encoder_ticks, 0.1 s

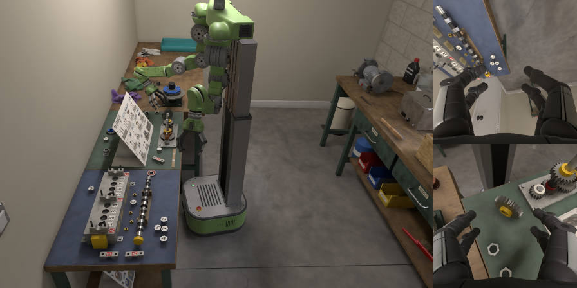R joints 28 -6 61 24 116 165 21, 340 -287 907, -49 45 -75, 57 81 12, 99, tips 18 -58 146, 18 57 147, -18 57 147, -18 -57 147. L joints 62 -25 71 86 125 141 35, 280 569 1130, 18 34 -93, -88 47 0, 64, tips 18 40 146, 18 -40 147, -18 -40 146, -18 40 147. Torso joints 843. Base. Camera 482 1741 2023, -22 -78 -58, -97 23 5
2366,1976,2737,2324,3364,3926,2287,99,18,-58,146,18,57,147,-18,57,147,-18,-57,147,2750,1762,2858,3025,3470,3655,2446,64,18,40,146,18,-40,147,-18,-40,146,-18,40,147,843,0,0,2048

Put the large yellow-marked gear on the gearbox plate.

2430,2014,2682,2294,3432,3928,2372,99,18,-58,147,18,57,147,-18,57,147,-18,-57,147,2750,1762,2858,3025,3470,3654,2447,64,18,40,146,18,-41,147,-18,-41,146,-18,41,147,843,0,0,2048
